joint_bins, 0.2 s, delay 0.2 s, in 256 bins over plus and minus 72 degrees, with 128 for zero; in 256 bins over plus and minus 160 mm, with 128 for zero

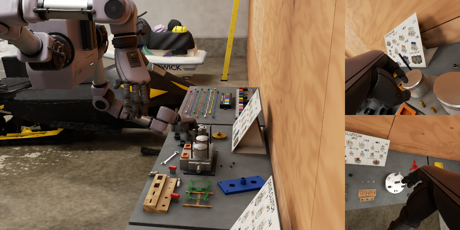R joints 1 118 97 -71 82 -137, 377 -456 1452, -40 23 -89, 71 -54 -46, 96, tips 15 -12 123, 26 105 124, 5 106 125, -16 106 122, -40 102 103. L joints -9 20 75 -44 -38 90, 437 514 957, 27 22 -94, -59 -73 -34, 6, tips 15 -32 124, 22 -62 126, 5 -43 74, -11 -40 66, -27 -37 60. Torso joints 698. Base. Camera 651 -1412 1753, -16 93 -33, 99 16 -2

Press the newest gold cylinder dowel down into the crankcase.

128 128 128 128 128 128 255 128 128 128 128 128 128 128 128 128 128 128 128 128 128 128 128 128 128 128 128 128 22 149 117 125 130 106 128 128 124 143 128 129 135 128 128 130 128 128 128 128
